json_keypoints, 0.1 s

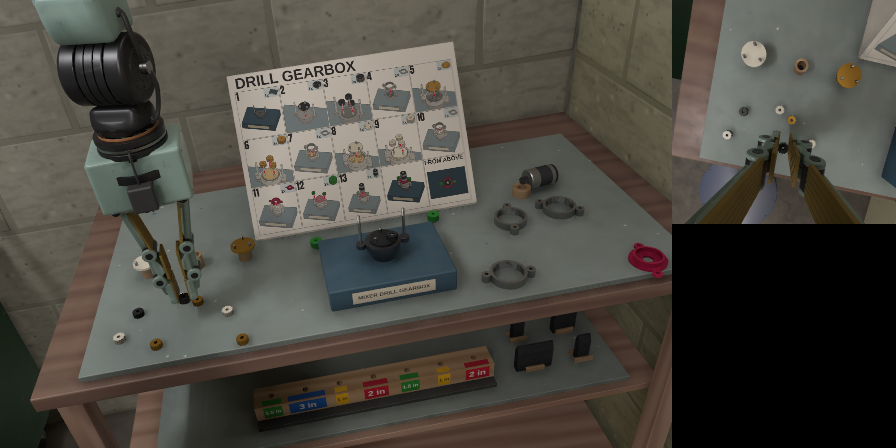R 561 -172 82, 1 0 -100, 8 -100 0, 15. Camera -162 -364 637, 82 -6 -56, -15 -98 -11
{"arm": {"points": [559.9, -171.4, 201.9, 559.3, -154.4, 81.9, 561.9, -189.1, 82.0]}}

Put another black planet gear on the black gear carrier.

{"arm": {"points": [562.5, -207.3, 245.7, 558.2, -194.0, 125.7, 566.3, -221.2, 125.7]}}
